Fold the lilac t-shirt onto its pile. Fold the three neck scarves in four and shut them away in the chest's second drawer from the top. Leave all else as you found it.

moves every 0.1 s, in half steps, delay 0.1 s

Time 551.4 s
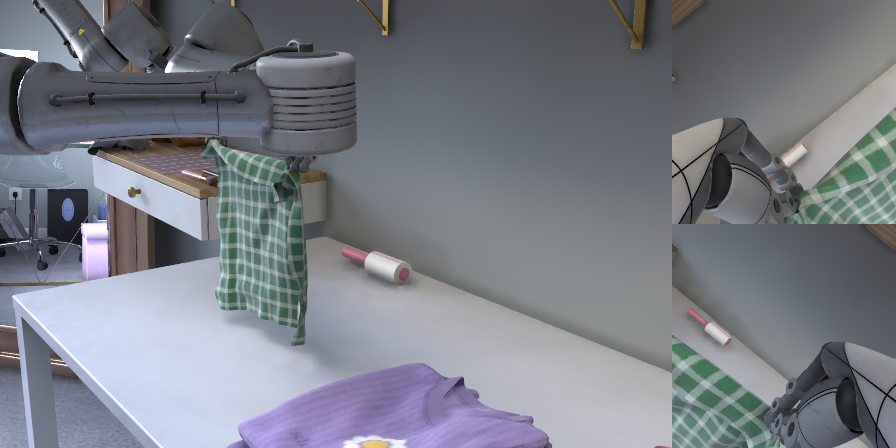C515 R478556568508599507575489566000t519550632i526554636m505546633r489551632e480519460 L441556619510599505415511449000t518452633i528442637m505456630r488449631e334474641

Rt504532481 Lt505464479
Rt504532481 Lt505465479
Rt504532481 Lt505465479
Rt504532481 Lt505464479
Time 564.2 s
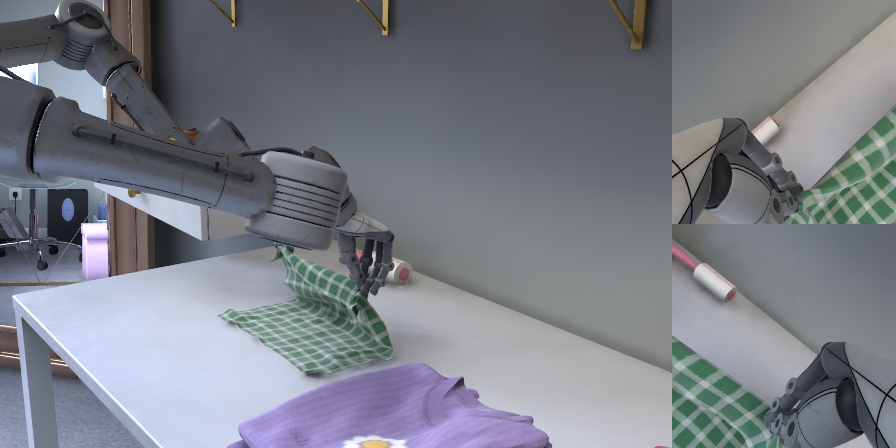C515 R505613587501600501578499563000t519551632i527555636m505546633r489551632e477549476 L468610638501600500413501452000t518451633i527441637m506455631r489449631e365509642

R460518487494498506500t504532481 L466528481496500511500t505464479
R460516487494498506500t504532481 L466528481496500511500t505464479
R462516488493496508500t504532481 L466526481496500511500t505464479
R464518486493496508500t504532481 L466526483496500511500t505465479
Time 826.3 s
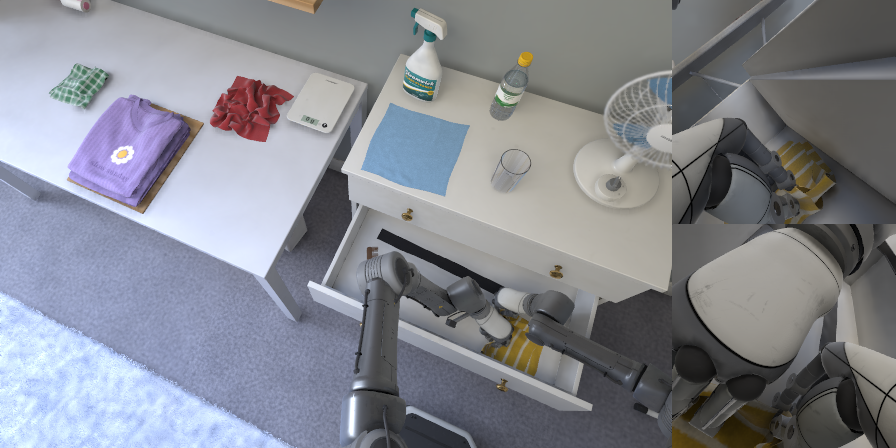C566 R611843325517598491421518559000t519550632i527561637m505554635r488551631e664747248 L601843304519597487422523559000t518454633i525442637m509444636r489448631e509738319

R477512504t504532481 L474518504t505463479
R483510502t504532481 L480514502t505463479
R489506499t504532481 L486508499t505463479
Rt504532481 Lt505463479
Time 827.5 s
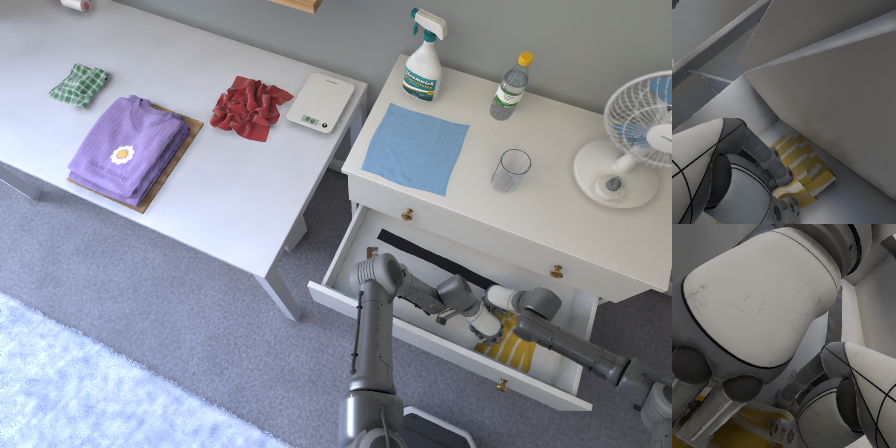C566 R606846328517598492421519559004t518544632i526564636m506564635r489562631e659749251 L596846306519597487423523559005t517458632i525438635m507437634r489438631e505739319

R492498497t498490501i499504499m500505500r500506500 L490500501t498509501i500495499m500495500r500493500
R492498497t500498500m500501500 L490500498t500502501i500501500e537506494
R490498495m500499500 L490502498m500501500e537506494
R490498495m500499500 L490502501t500499500
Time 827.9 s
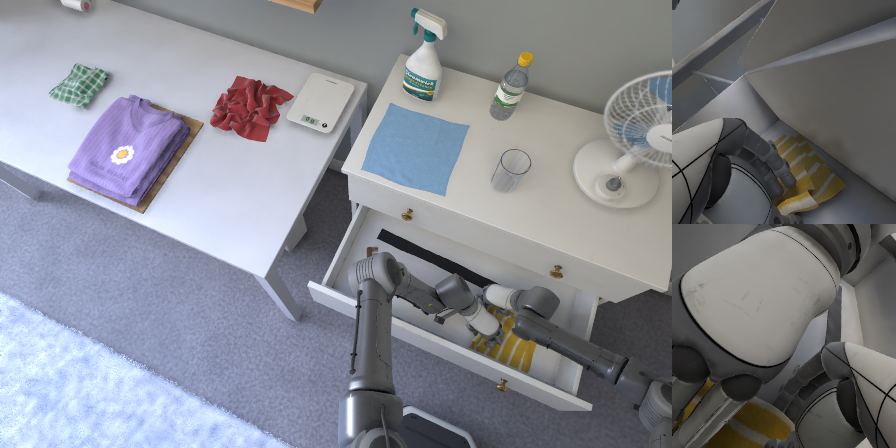C566 R605845328517598492421519559025t515530634i525571635m507572635r489571631e658749251 L595845306519597487423523559026t515470634i525429635m507428635r489429632e505739319

R492500497 L490500501
R492500497 L492500500
R493500495 L490502498
hold
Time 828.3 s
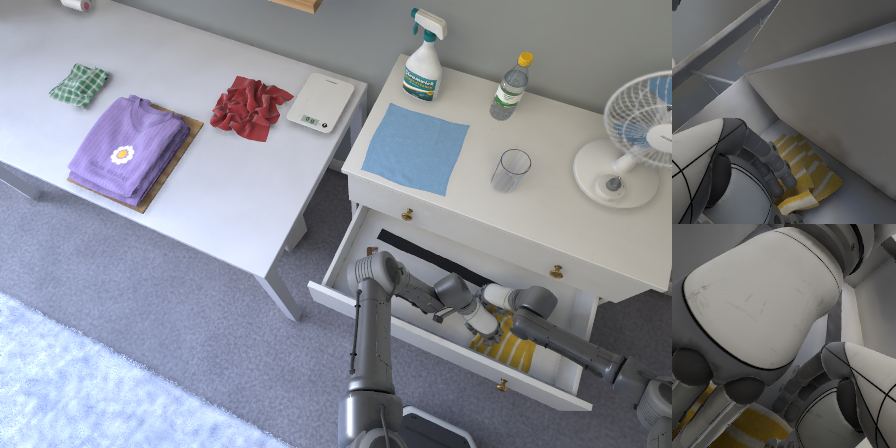C566 R603845329517598492421519559024t515530634i525571635m507571635r489571631e657749252 L593845307519597487423523559024t515470634i525430636m507429635r489429632e504738320

hold
R496488496501500501500 L495490497501500501500
R495474494503500503500 L493476498501500504500
R493460495502500506500 L492462497502500506500
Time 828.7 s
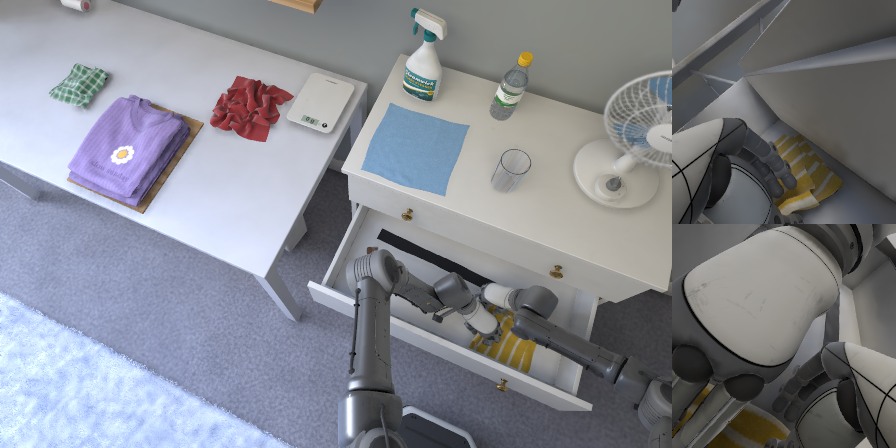C566 R603843329516598492421517559024t515530634i525571635m507571635r489571631e658749252 L593843307518598488422522559024t515470634i525430636m507429635r489429632e504737320

R493452495502500506500 L490452498504500507500
R495448491504498507500 L493448495504498510500
R498448489502494509500 L496450490504494510500
R501450483501492507500e517470501 L499450484502492509500
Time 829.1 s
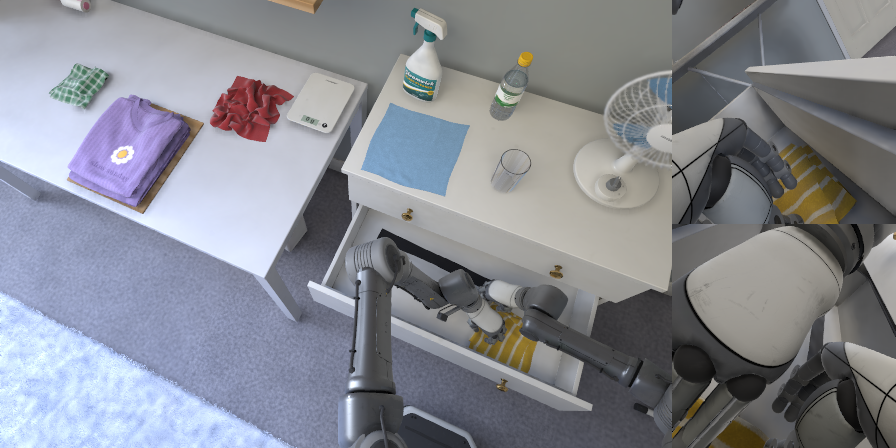C566 R602831328509600496419510558024t515530634i525571635m507571635r489571631e665744249 L592831307511599491420514558024t515470634i525430636m507429635r489429632e503722324

R501450483501492507500 L501448483502492509500
R504450483501492507500 L501448483502492509500
R504450483501492507500 L500452482502492509500
R508450485502492506500 L501452477502492506500
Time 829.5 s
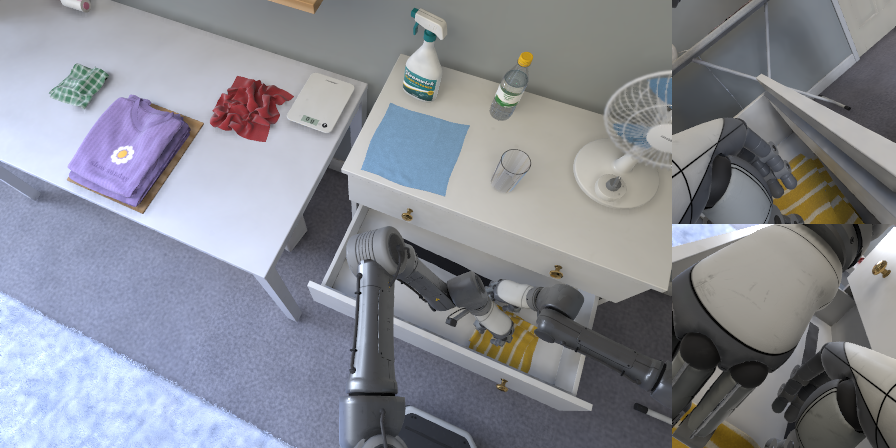C566 R603821326504600498416504554024t515530634i525571635m507571635r489571631e670738248 L593820304506600494416508554024t515470634i525430636m507429635r489429632e504712325

R512450489501492504500 L504452475504492504500
R513450491500492503500 L504454475505494503500
R513452491500494503500 L503456473505494503500
R512460492501496501500 L501464477503494503500
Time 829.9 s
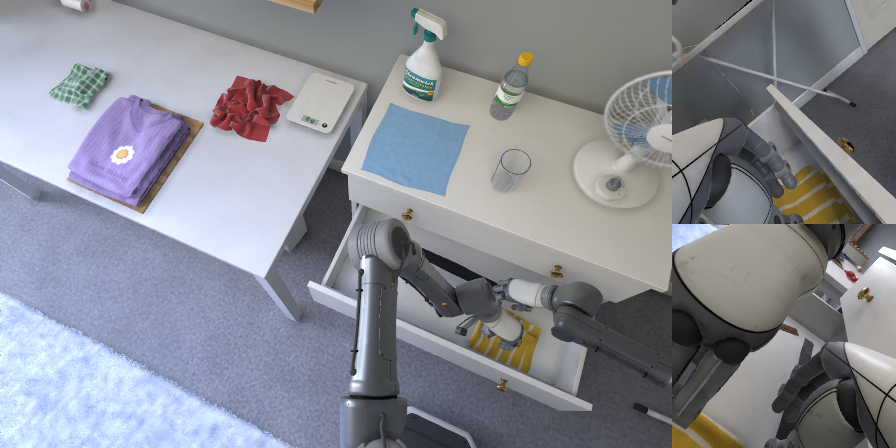C566 R606809324500600500413500549024t515530634i525571635m507571635r489571631e675731245 L594809299503600498413504549024t515470634i525430636m507429635r489429632e505701325

R507474493501496501500e503492500 L499476484
R502488496 L498488491
L496498496500500500500
R496502498499500499500
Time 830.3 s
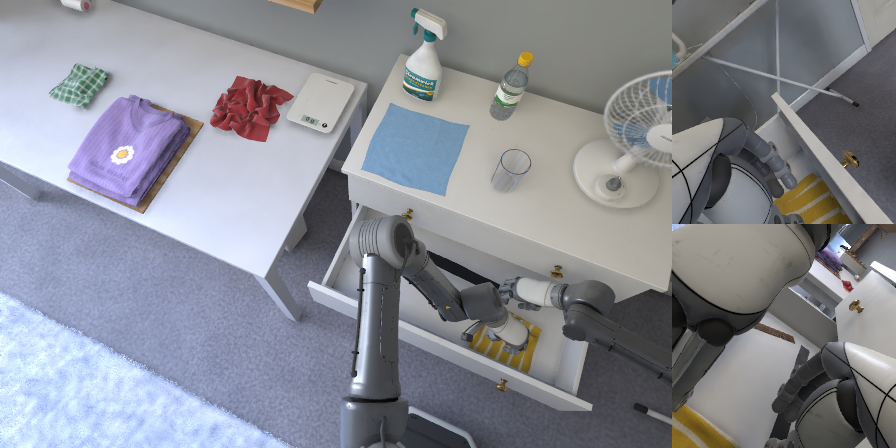C566 R608804324498600501412498547024t515530634i525571635m507571635r489571631e678726243 L595804297502600499412502547024t515470634i525430636m507429635r489429632e505696324

hold
hold
hold
hold
hold
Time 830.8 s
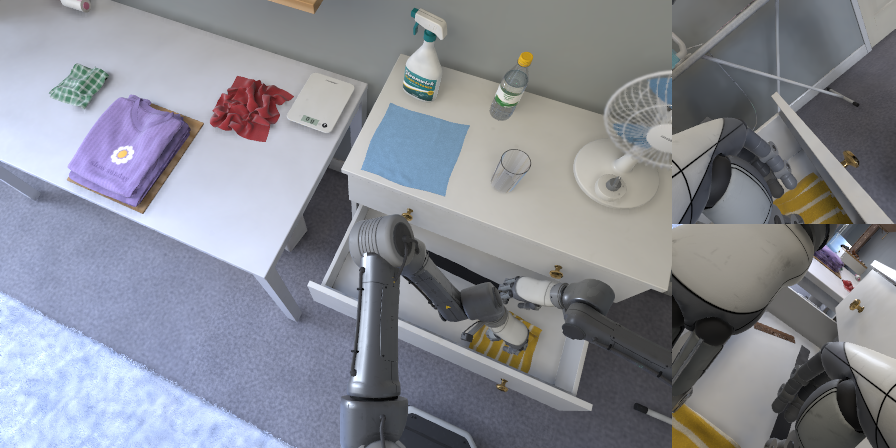C566 R608804324498600501411498546024t515530634i525571635m507571635r489571631e678726243 L595804297502600499412502547024t515470634i525430636m507429635r489429632e505696324

R497500497
hold
R497500497
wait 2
R506496489
R520492480499502499500
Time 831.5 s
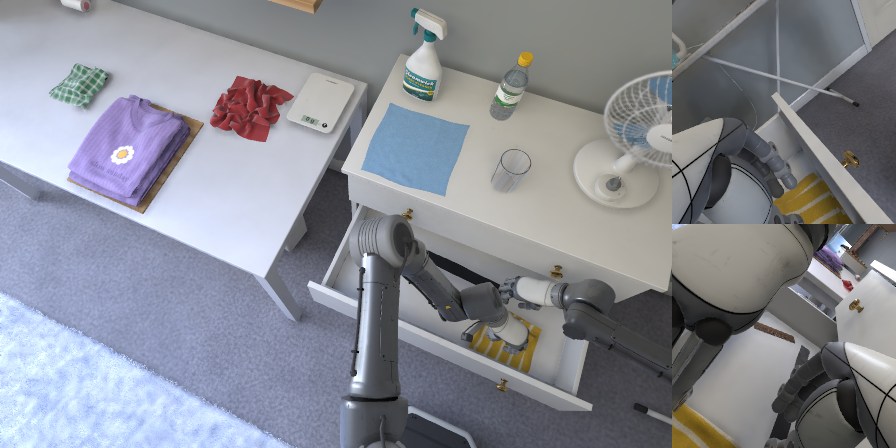C566 R608804324498600501411498546024t515530634i525571635m507571635r489571631e678726243 L595804297502600499412502547024t515470634i525430636m507429635r489429632e505696324

R533488471499504499500
R543484464
R547480463500504500500
R547482463500504500500
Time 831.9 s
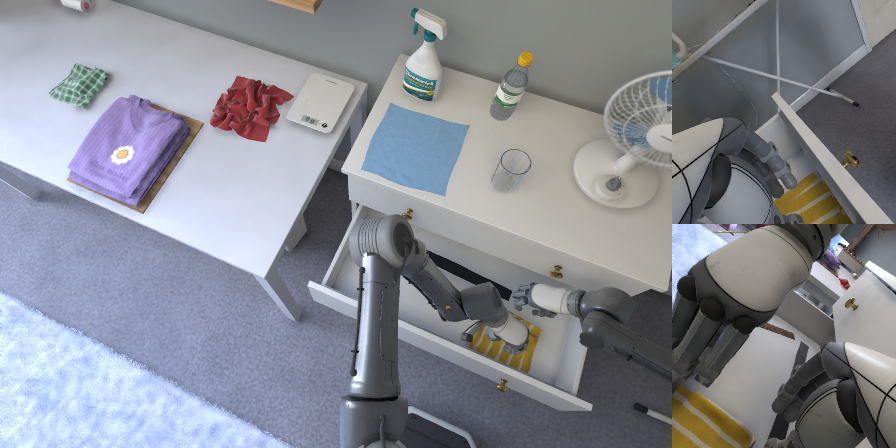C566 R617800318498600501412498548024t515530634i525571635m507571635r489571631e684723236 L595804297502600499412502547024t515470634i525430636m507429635r489429632e505696324

R547484463499504499500
R546484464e522488464
R536486471499504499500
R522490480
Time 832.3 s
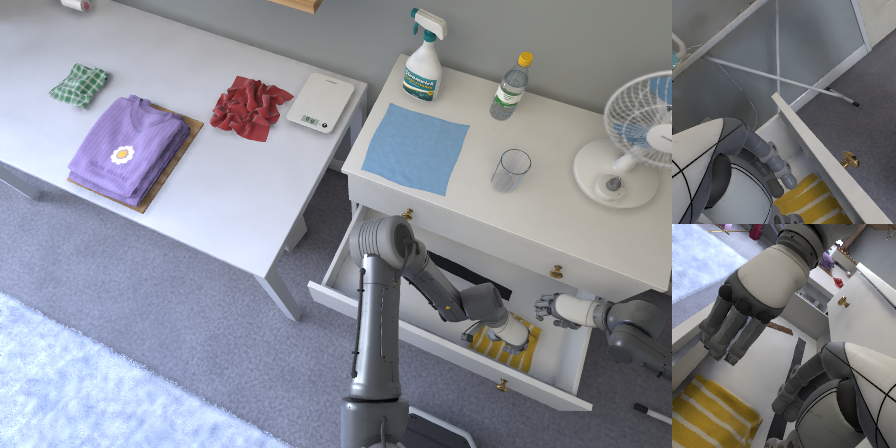C566 R628796310498600501414497551024t515530634i525571635m507571635r489571631e691718226 L595804297502600499412502547024t515470634i525430636m507429635r489429632e505696324

R511498488
hold
hold
hold
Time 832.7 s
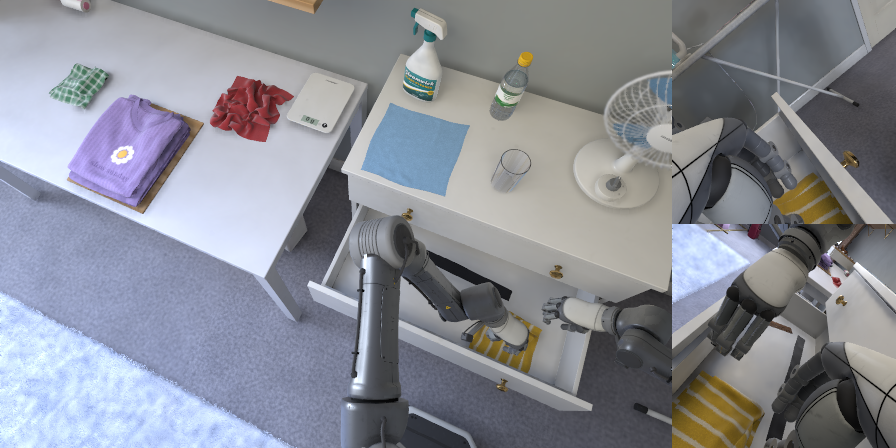C566 R631795308498600501414498552024t515530634i525571635m507571635r489571631e693717222 L595804297502600499412502547024t515470634i525430636m507429635r489429632e505696324

R493492495500506497500t500497500i500503500m500503500r500504500 L486492505500492500500t500502500i500498500m500498500r500498500
R491484492500514497500t499494500i500506500m500507500r500507500 L477478513500484500500t499505500i500494500m500495500r500495500
R489474488500522500500t499491500i500509500m500509500r500510500 L463464522500478500500t499508500i500491500m500492500r500492500
R487468485500526500500t498490500i500510500m500510500r500510500 L456456529500472500500t498510500i500490500m500490500r500490500
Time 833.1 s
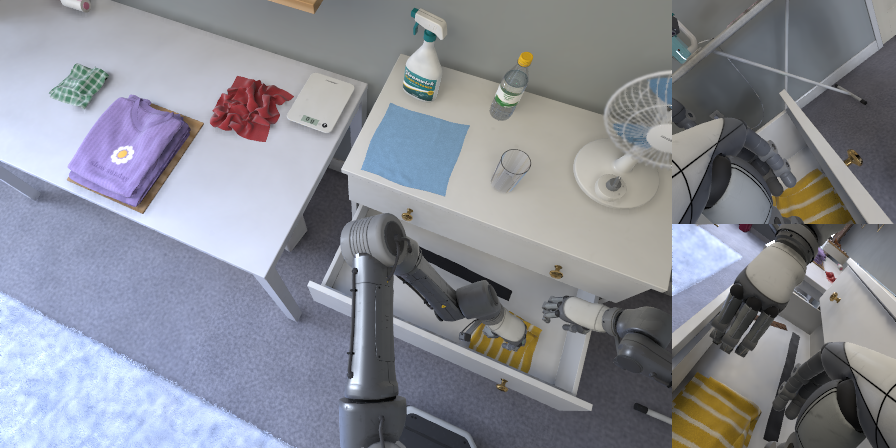C566 R630792308498600501418498558033t515526634i525575635m507576635r489576631e694716221 L592800299502600499408502540031t515473634i525426636m507426635r489425632e501694324

R485466486500528500500t498489500i500511500m500510500r500511500 L453452531499468499500t498511500i500490500m500489500r500489500
R484466488500530500500t498489500i500511500m500511500r500511500 L451452533499468499500t498511500i500489500m500489500r500489500
R487466488500530500500t498489500i500511500m500511500r500511500 L451452533500468500500t498511500i500489500m500489500r500490500
R488466487500528500500e505500488 L451452533500468500500t499508500i500491500m500492500r500492500
